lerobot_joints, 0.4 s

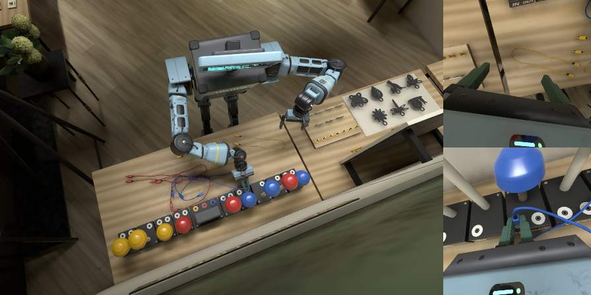R joints 109 14 -108 92 27 -65 96, 625 -9 853, 77 9 -63, 11 -99 0, 13. L joints 126 75 -86 136 93 -89 44, 383 300 1004, 19 -5 -98, -29 -96 0, 110. Torso joints 409. Base. Camera 835 -269 2208, -33 13 -94, 24 97 5
{"right_j1.pos": 109.4, "right_j2.pos": 14.1, "right_j3.pos": -108.5, "right_j4.pos": 91.9, "right_j5.pos": 27.3, "right_j6.pos": -65.2, "right_j7.pos": 95.9, "right_grip.pos": 12, "left_j1.pos": 125.7, "left_j2.pos": 74.9, "left_j3.pos": -85.8, "left_j4.pos": 135.8, "left_j5.pos": 93.2, "left_j6.pos": -89.4, "left_j7.pos": 44.2, "left_grip.pos": 100, "t1.pos": 409.1, "forward.pos": 0.0, "left.pos": 0.0, "turn_left.pos": 0.0}

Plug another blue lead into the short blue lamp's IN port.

{"right_j1.pos": 108.9, "right_j2.pos": 13.7, "right_j3.pos": -108.7, "right_j4.pos": 90.3, "right_j5.pos": 29.8, "right_j6.pos": -63.9, "right_j7.pos": 94.4, "right_grip.pos": 0, "left_j1.pos": 125.7, "left_j2.pos": 74.6, "left_j3.pos": -85.7, "left_j4.pos": 135.4, "left_j5.pos": 93.3, "left_j6.pos": -89.5, "left_j7.pos": 44.0, "left_grip.pos": 100, "t1.pos": 408.3, "forward.pos": 0.1, "left.pos": 0.0, "turn_left.pos": 0.0}
